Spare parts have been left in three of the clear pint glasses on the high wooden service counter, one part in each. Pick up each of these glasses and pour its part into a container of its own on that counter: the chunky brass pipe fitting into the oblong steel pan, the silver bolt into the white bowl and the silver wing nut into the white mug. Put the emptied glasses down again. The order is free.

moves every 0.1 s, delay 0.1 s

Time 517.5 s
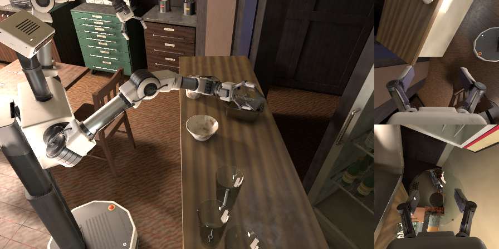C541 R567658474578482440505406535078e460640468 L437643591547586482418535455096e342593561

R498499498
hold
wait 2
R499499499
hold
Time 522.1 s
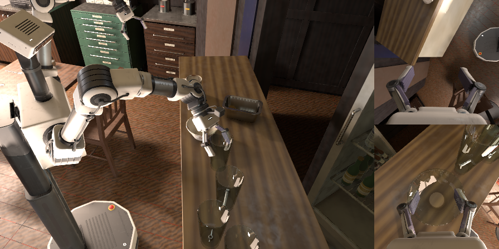C541 R530670414547572449427500432078e439602406 L437643590547586482418535455096e342593561

hold
R499500500501501500518
hold
hold
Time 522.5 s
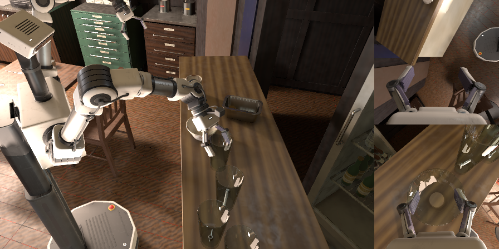C541 R530670413547572449426500432081e439602407 L437643590547586482418535455096e342593561

R498499500
hold
hold
R496494502
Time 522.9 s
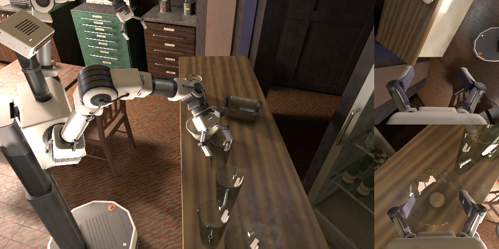C541 R530670414547572449426500433096e439602407 L437643590547586482418535455096e342593561

R491486507
R485475514
R479465521
R478458517501502500500
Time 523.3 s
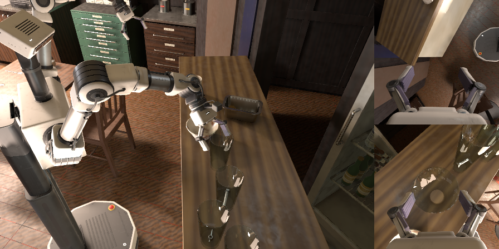C541 R526663418547572449426500432096e434599411 L437643590547586482418535455096e342593561

R482453505502507501500
R490458483503511502500
R500470460501514501500
R505486443498513499500
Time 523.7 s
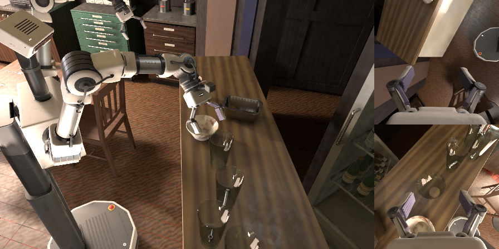C541 R522647415540574446419501441096e429597410 L437643591548586481418535455096e342593561

R505498434493510496500
R502507438490507495500
R501515446489504494500
R502518460491502495500
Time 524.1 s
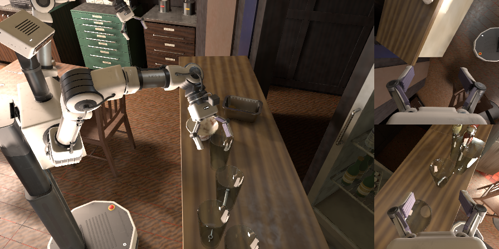C541 R524649392538567436414500450096e432601394 L437643590547586482418535455096e342593561

R503517475494501496500
R503511488
R501505496
R499501499499500500500 L498500501
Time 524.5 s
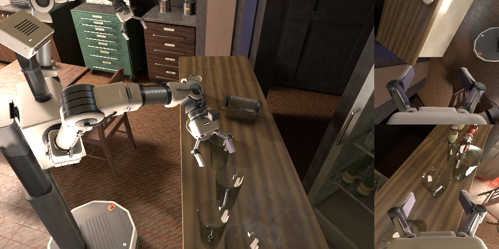C541 R525654386539562432413501450096e434605388 L437643590547586482418535455096e342593561

hold
hold
hold
hold
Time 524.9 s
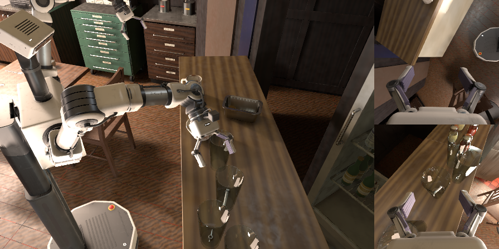C541 R525654385539562432413500450096e434605387 L437643590547586482418535455096e342593561

R499500501
R499499502
hold
hold
hold
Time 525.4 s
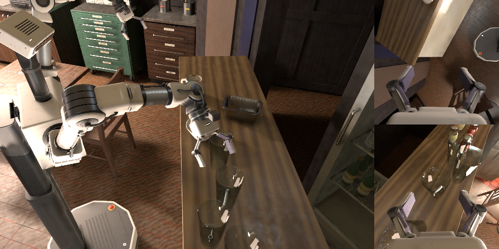C541 R525654386539562432413500450096e434605388 L437643590547586482418535455096e342593561

hold
R504513490
R510526480
R514536473
R515536473
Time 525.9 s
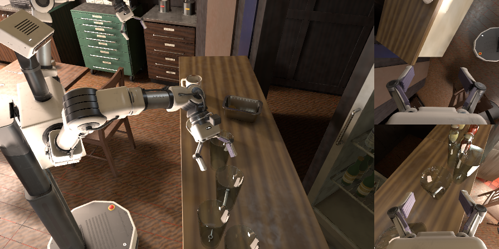C541 R528660382539562432413500450096e438610382 L437643591547586482418535455096e342593561

R512530477
R508522484
R503512491
R500506496
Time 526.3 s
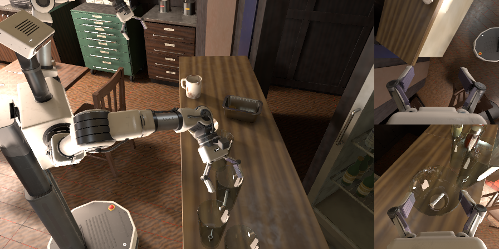C541 R533671373539562432413500450096e442617376 L437643590547586482418535455096e342593561

R499502498
hold
hold
hold
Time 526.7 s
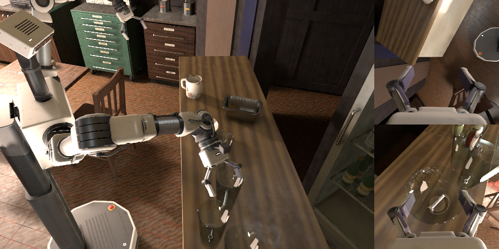C541 R533672372539562432413500450096e443618376 L437643590547586482418535455096e342593561

hold
hold
hold
R497498501
hold
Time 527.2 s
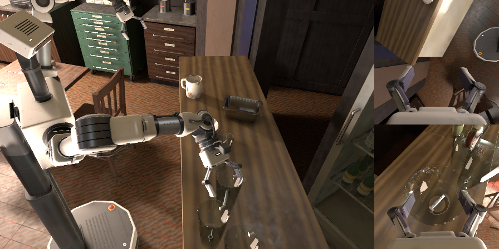C541 R533672372539562432413500450096e443618376 L437643590547586482418535455096e342593561

hold
hold
R498498501500500500460
R498498501500500500460
R498499501500500500460
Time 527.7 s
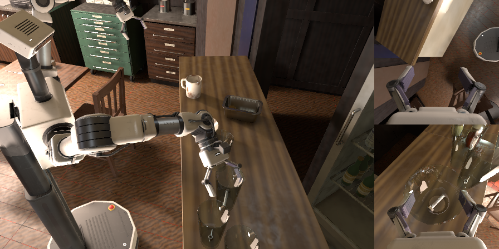C541 R533672373539562432413500450084e442618376 L437643590547586482418535455096e342593561

R498499501500500500460
R498500500500500500490
R498500500500500500490
R498498500500500500490
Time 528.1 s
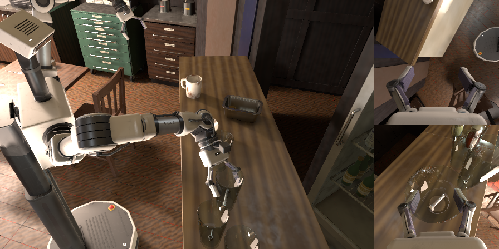C541 R533672373539562432413500450076e443618376 L437643590547586482418535455096e342593561

R497490500
R493480501499499501500
R483469505497500506500
R472462510494500512500
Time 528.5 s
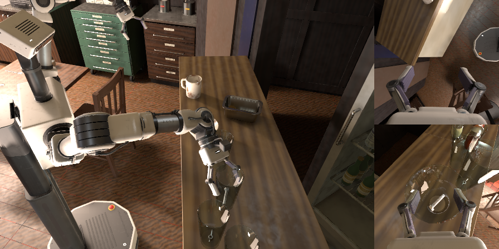C541 R531667373538562431414497450076e440615377 L438643590547586482418535455096e342593561

R463459519492499517500
R460459527490497518500
R461463536490495518500
R464468541490493518500
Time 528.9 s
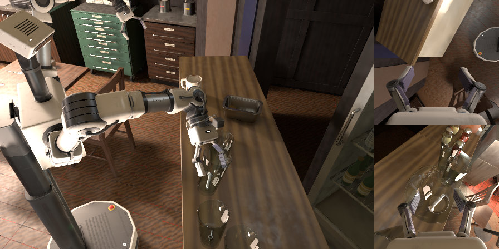C541 R518653382527561425419473449076e433605387 L437643590547586482418535455096e342593561

R468474546490491518500
R471480548490491518500
R476488550490490517500
R480495551489490516500
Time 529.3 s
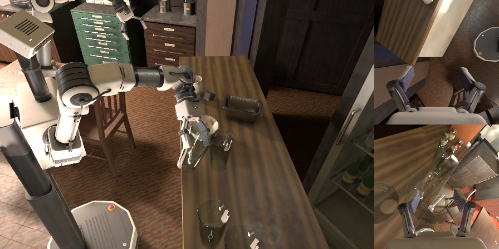C541 R508645399522557421434449445076e427596406 L437643590547586482418535455096e342593561

R484503550489489516500
R487510548488489515500
R490516544488489515500
R493521540487489514500
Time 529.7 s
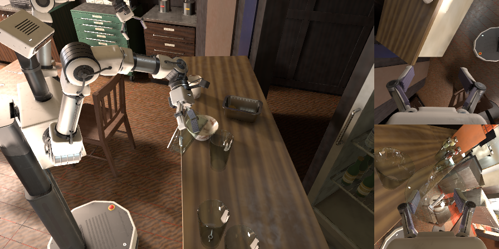C541 R503648417523549416453430447076e425594428 L437643591547586482418535455096e342593561

R495525536487489514500
R496528533487489514500
R497527529487490513500
R498523524488491511500
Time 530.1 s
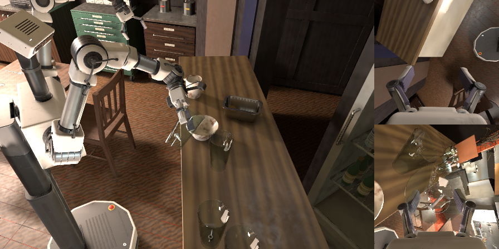C541 R502658430527538412474415455076e426598446 L437643591547586482418535455096e342593561

R498515516491493508500
R498509509494496505500
R498503503
R499500500499499501500
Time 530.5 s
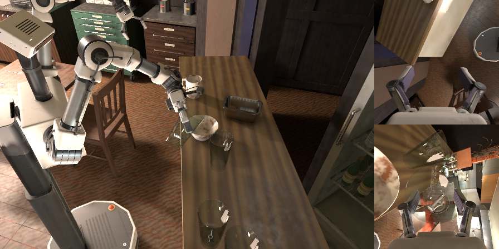C541 R502663435530532410483409462076e426601454 L437643591547586482418535455096e342593561

hold
hold
hold
hold
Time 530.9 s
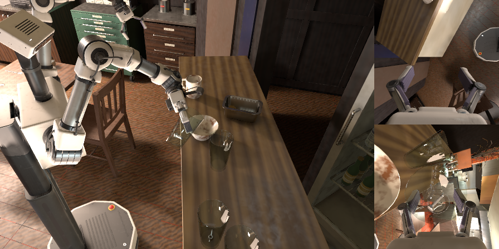C541 R502663435531533411484409461076e426601454 L437643591547586482418535455096e342593561

hold
R499499498
hold
hold
R499499498
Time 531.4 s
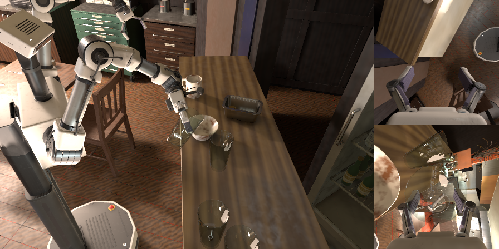C541 R502663435531533411484409461076e426601454 L437643591547586482418535455096e342593561

hold
R499499499
R500499501497500502500
R503499504491500507500
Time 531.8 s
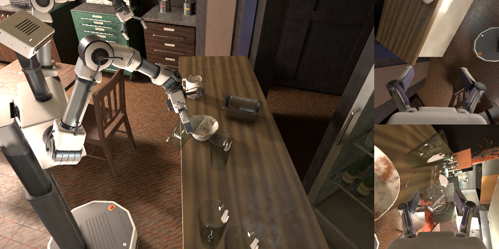C541 R502663435530532410484409462076e427601454 L437643591547586482418535455096e342593561

R505500506485500511500
R506500507482500513500
R507499507482500513500
R506497506482500514500
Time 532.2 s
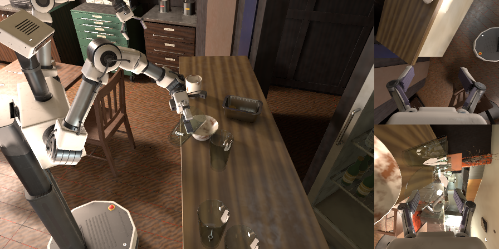C541 R505663438526518405499402481076e433607459 L437643591547586482418535455096e342593561

R505496505482500514500
R504494505482500513500
R504493506482500513500
R504492507482499513500
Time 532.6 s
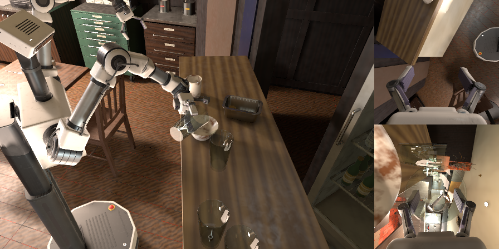C541 R507662440524500403516401504076e438613463 L437643591547586482418535455096e342593561

R504493506484499511500
R502494503489500508500
R501496501493500505500
R500496500496500503500
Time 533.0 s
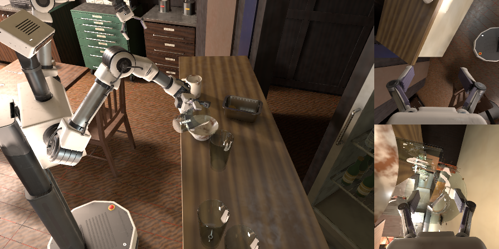C541 R509660442525488404528406519076e440616465 L437643591547586482418535455096e342593561

R500497500496500503500
R500497501496500503500
R501497501496500503500
R501497501496500503500
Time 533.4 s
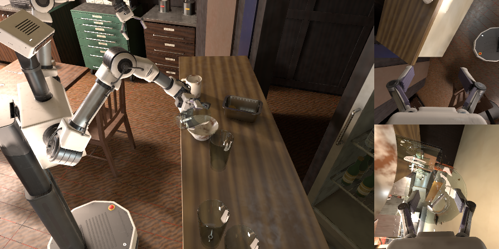C541 R509659443526484405531408524076e441617466 L437643591547586482418535455096e342593561

R500498501496500503500
R500498500495500503500
R500497501495500503500
R500497500496500503500
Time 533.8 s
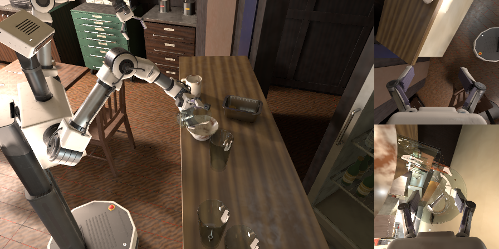C541 R510659444527480406535411529076e442618466 L437643591547586482418535455096e342593561

R500497501496500503500
R500497501496500503500
R501497501495500503500
R501498501496500503500
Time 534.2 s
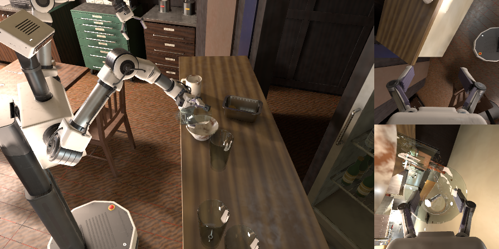C541 R510658445527476407538414533076e442618467 L437643591547586482418535455096e342593561

R500499500496500503500
hold
R499498499
hold
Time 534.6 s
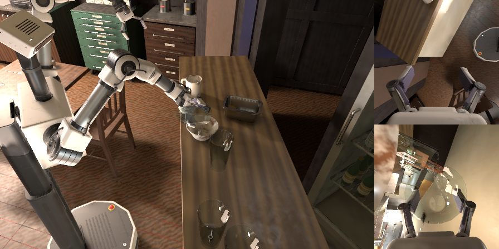C541 R511658445528474408540416536076e443619467 L437643591547586482418535455096e342593561

hold
R503490487506501496500
R507481475511502492500
R509474467515502488500
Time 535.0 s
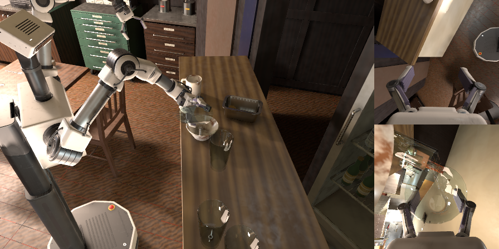C541 R512655442526479406537412530076e443616463 L437643591547586481418535455096e342593561

R509473467516502487500
R508474470516503487500
R508475472516504487500
R508478473516504486500
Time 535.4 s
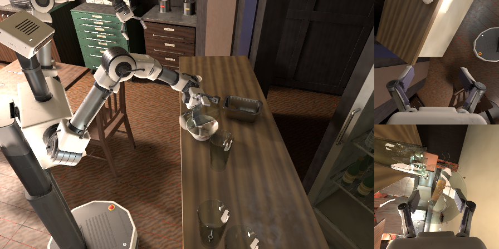C541 R516646430520496402522403509076e443610451 L437643590547586482418535455096e342593561

R509480472515503486500
R509482471515503486500
R510484470515504486500
R510486469515504486500
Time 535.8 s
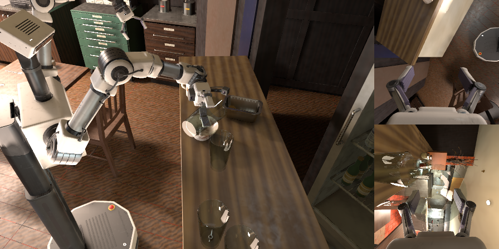C541 R520639420515513402504401488076e444606439 L437643591547586482418535455096e342593561

R511488469514504486500
R512490468514504486500
R512492468514504485500
R513495467514504485500
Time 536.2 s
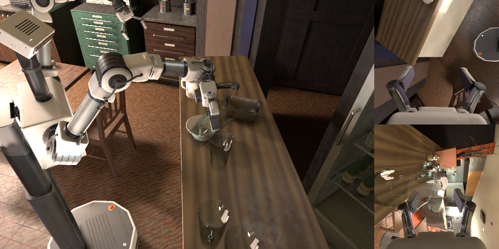C541 R525636408514529405484406469076e445606428 L437643591547586482418535455096e342593561

R514497467513504485500
R515499466513504485500
R515500465513504485500
R516503464513504484500
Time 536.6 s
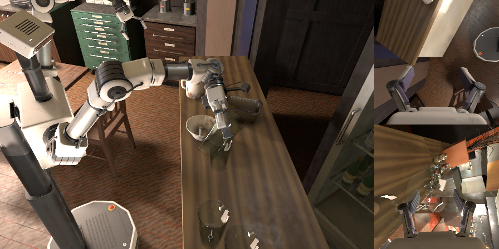C541 R531636395516543411464418455076e447607417 L437643590547586482418535455096e342593561

R516505464513504484500
R517508464513504484500
R518510464512504484500
R519513464512504483500
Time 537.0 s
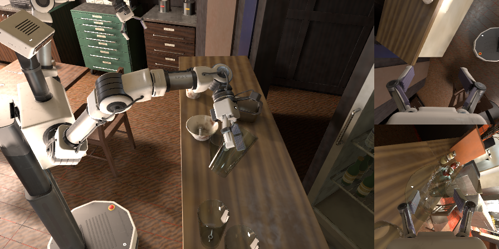C541 R538639381521554418446437444076e449610405 L437643590547586482418535455096e342593561

R519515465512504483500
R519518465512504483500
R519520465511503483500
R519524466511503483500
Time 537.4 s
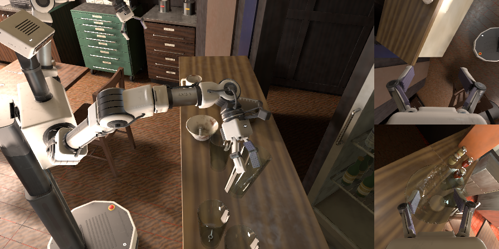C541 R546646367529561426432459440076e451616394 L437643590547586482418535455096e342593561

R519527469511503482500
R518531472511503482500
R517532476510502483500
R512533483508501485500
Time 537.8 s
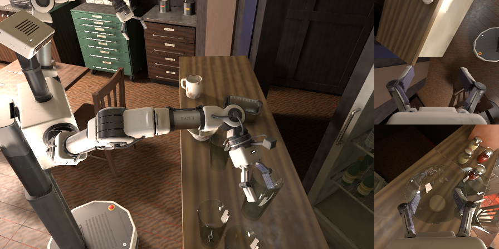C541 R554658355540563434423485439076e452622383 L437643590547586482418535455096e342593561

R508531489507500488500
R503527496505500491500
R500521499503500494500
R498514501
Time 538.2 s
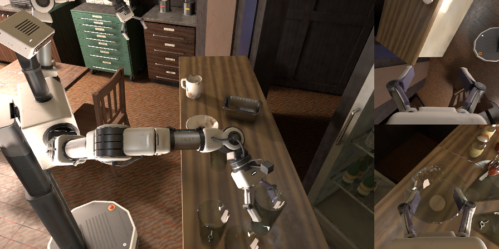C541 R557669352548562438421499438076e452627376 L437643590547586482418535455096e342593562

R498509501
hold
R497500501
hold
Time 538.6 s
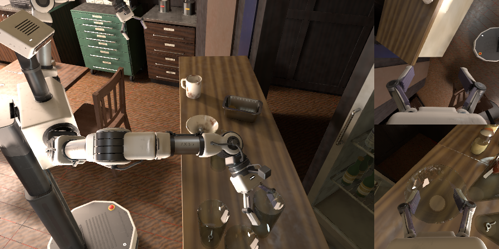C541 R557672352549561438421500438076e452628375 L437643590547586482418535455096e342593562

hold
hold
R498501501500500501520
hold
R498500501500500500500
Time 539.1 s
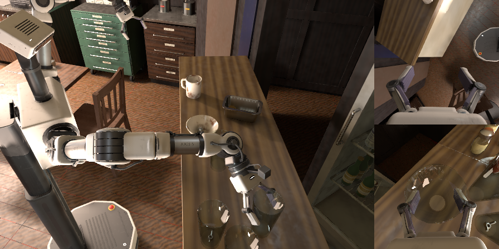C541 R557672352548562438421500438090e452628375 L437643590547586482418535455096e342593561

hold
hold
hold
R495494503
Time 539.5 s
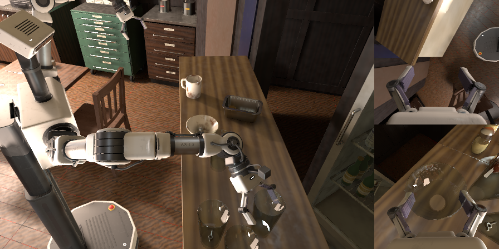C541 R557672352549561438421500438096e452628375 L437643590547586482418535455096e342593561

R491487508
R486475515
R481466522
R475459524501503501500
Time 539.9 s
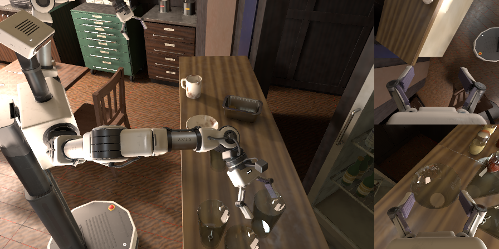C541 R553665356549561438421500438096e448624375 L437643590547586482418535455096e342593561

R469455522503508502500
R465459515504513503500
R463468506504518504500
R461480500503521504500
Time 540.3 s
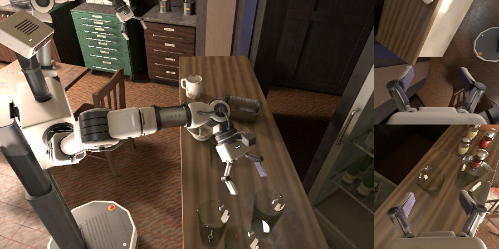C541 R541650363538565434414500450096e443615380 L437643591547586482418535455096e342593561

R460489497502522503500
R460495498500522502500
R459499499498522501500
R461504498496522499500
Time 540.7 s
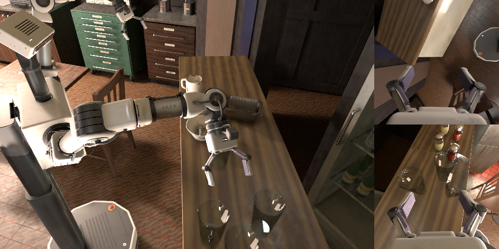C541 R527648362518566427403498475096e441613381 L437643590547586482418535455096e342593561

R465510493495520498500
R475514489496515498500
R486514488497510499500
R494511491
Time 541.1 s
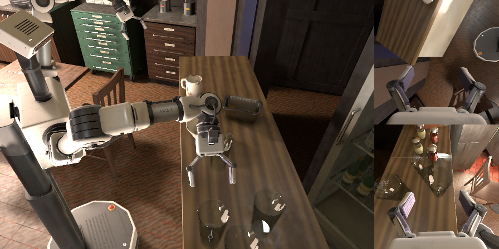C541 R518652359505562422400500494096e440615377 L437643590547586482418535455096e342593561

R497505495
hold
R497499501
hold
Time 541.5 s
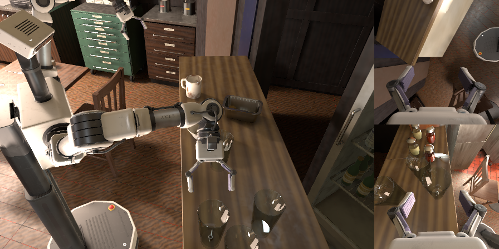C541 R518654357503561421400500496096e440616376 L437643590547586482418535455096e342593561

hold
hold
hold
R498499501
